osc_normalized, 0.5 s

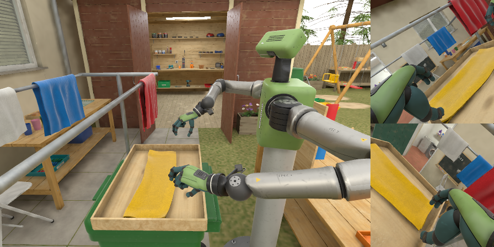R 510 28 1031, 23 15 -96, 81 52 27, 63, tips 15 8 124, 23 86 125, 6 86 125, -10 40 66, -22 39 60. L 389 447 1027, 59 -18 -79, -76 21 -61, 63, tips 15 -8 124, 24 -86 125, 6 -86 125, -10 -40 66, -21 -39 60. Camera 217 979 1473, 26 -90 -36, -96 -27 -1

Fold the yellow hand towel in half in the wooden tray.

[-0.088, 0.010, 0.054, 0.042, -0.072, 0.042, -0.32, 0.000, 0.000, 0.000, 0.000, 0.000, 0.000, 0.000, 0.000, 0.000, 0.000, 0.000, 0.000, 0.000, 0.000, 0.000, 0.000, 0.000, 0.000, 0.000, 0.000, 0.000, -0.32, 0.000, 0.000, 0.000, 0.000, 0.000, 0.000, 0.000, 0.000, 0.000, 0.000, 0.000, 0.000, 0.000, 0.000, 0.000]
